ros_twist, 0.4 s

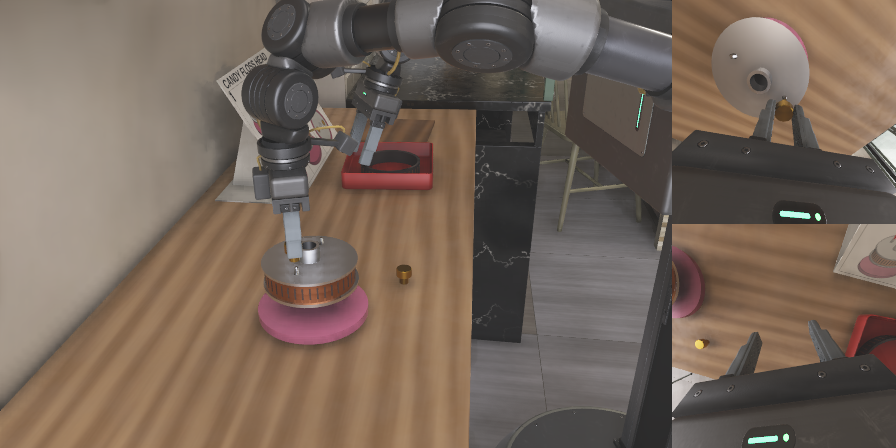R 527 -166 149, 34 7 -94, 20 -98 0, 66. L 654 169 146, 0 0 -100, -6 100 0, 24. Base. Camera 629 941 562, -4 -89 -45, -100 7 -5

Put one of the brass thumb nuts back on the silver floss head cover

right_twist: {linear: {x: 0.000, y: 0.000, z: 0.000}, angular: {x: 0.00, y: 0.00, z: 0.00}}
right_gripper: {position: 0.066}
left_twist: {linear: {x: -0.001, y: 0.001, z: -0.010}, angular: {x: 0.00, y: 0.00, z: 0.01}}
left_gripper: {position: 0.000}
cmd_vel: {linear: {x: 0.000, y: 0.000}, angular: {z: 0.000}}
